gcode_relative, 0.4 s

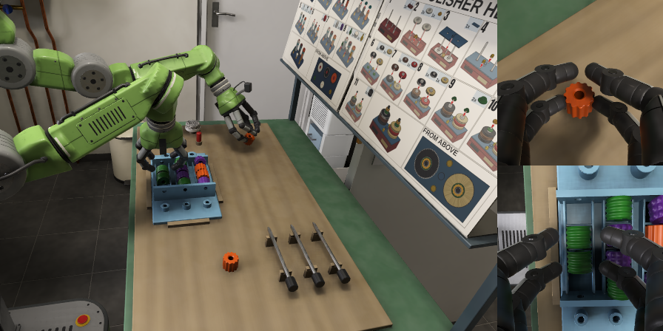R 442 50 93, 0 40 -91, 100 0 0, 36, tips 18 -26 147, 18 26 146, -18 27 147, -18 -26 146. L 714 209 75, 54 -38 -75, -60 -80 -3, 5, tips 18 12 144, 18 -10 144, -18 -21 147, -18 20 147. Base. Camera 424 -713 582, 25 80 -54, 97 -24 9

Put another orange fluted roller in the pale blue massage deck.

T1 G91 G1 X30.5 Y-77.0 Z10.3 A11.7 B0.2 C0.0 S44.1
T1 M100 (thumb) 0.0 -3.4 0.0
T1 M100 (index) 0.0 3.8 0.0
T1 M100 (middle) 0.0 2.3 0.1
T1 M100 (ring) 0.0 -3.3 -0.1
T2 G91 G1 X-59.0 Y-30.3 Z-1.1 A8.3 B11.0 C-3.3 S5.0
